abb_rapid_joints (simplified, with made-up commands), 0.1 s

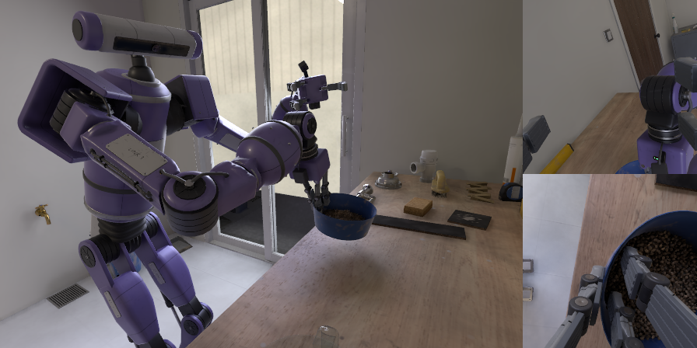R joints 79 26 -47 98 -118 91 -5, 538 142 114, 11 32 -94, 98 -18 6, 14. L joints 37 52 28 115 -67 68 -37, 527 212 425, 44 -89 -7, -89 -43 -14, 128. Torso joints 485. Camera 740 -631 424, -43 87 -26, 90 43 -5
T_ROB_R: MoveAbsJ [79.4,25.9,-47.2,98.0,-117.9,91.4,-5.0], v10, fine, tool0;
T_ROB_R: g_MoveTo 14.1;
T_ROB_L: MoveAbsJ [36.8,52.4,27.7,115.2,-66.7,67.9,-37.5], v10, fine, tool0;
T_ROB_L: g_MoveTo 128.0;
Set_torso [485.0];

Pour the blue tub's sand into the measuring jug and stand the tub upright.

T_ROB_R: MoveAbsJ [79.5,26.3,-43.2,99.0,-116.8,94.4,0.4], v200, fine, tool0;
T_ROB_R: g_MoveTo 0.4;
T_ROB_L: MoveAbsJ [36.7,52.3,27.7,115.3,-66.8,67.9,-37.5], v10, fine, tool0;
